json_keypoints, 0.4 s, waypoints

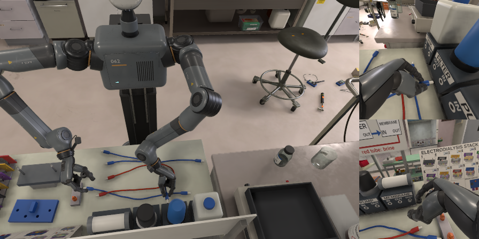R 484 -228 1001, 28 62 -73, 90 -43 -1, 19, tips 26 20 124, 26 72 125, 6 40 65, -13 38 59. L 524 94 903, 63 -16 -76, 7 -96 25, 0, tips 26 -39 124, 25 -63 126, 6 -40 65, -13 -38 59. Base. Camera 918 36 1937, -61 14 -78, 15 99 6
{"right": {"points": [449.7, -302.1, 1089.2, 466.1, -219.8, 1001.2, 501.5, -236.5, 1000.9], "thumb": [25.9, 20.4, 124.1], "index": [25.8, 71.9, 124.7], "middle": [5.6, 40.2, 64.6], "ring": [-13.0, 37.7, 59.0]}, "left": {"points": [448.7, 112.6, 995.1, 524.6, 84.3, 906.0, 523.3, 103.6, 900.9], "thumb": [25.8, -39.1, 123.6], "index": [24.9, -63.2, 126.2], "middle": [5.6, -40.0, 64.9], "ring": [-13.0, -37.6, 59.1]}, "base": [0.0, 0.0, 0.000]}

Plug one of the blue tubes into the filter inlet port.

{"right": {"points": [449.5, -302.0, 1089.3, 465.9, -219.7, 1001.3, 501.3, -236.4, 1001.0], "thumb": [26.0, 20.5, 124.0], "index": [26.1, 71.5, 125.1], "middle": [5.6, 40.3, 64.5], "ring": [-12.7, 37.7, 58.9]}, "left": {"points": [469.1, 111.1, 1004.5, 541.3, 81.1, 913.0, 540.2, 100.4, 907.9], "thumb": [26.9, -52.4, 118.8], "index": [23.9, -51.6, 122.7], "middle": [5.6, -40.0, 64.8], "ring": [-12.7, -37.6, 59.8]}}
